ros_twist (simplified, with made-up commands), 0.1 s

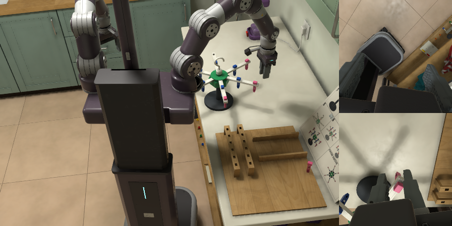R 298 -530 220, 0 1 -100, -94 -34 0, 26. L 413 219 273, 0 0 -100, 64 -77 0, 94. Base. Camera -1192 -292 1363, 73 11 -68, 8 -99 -7

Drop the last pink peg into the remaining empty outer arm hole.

right_twist: {linear: {x: -0.261, y: -0.102, z: -0.056}, angular: {x: 0.02, y: 0.00, z: -0.51}}
right_gripper: {position: 0.026}
left_twist: {linear: {x: 0.000, y: 0.000, z: 0.000}, angular: {x: 0.00, y: 0.00, z: 0.00}}
left_gripper: {position: 0.094}
cmd_vel: {linear: {x: 0.000, y: 0.000}, angular: {z: 0.00}}
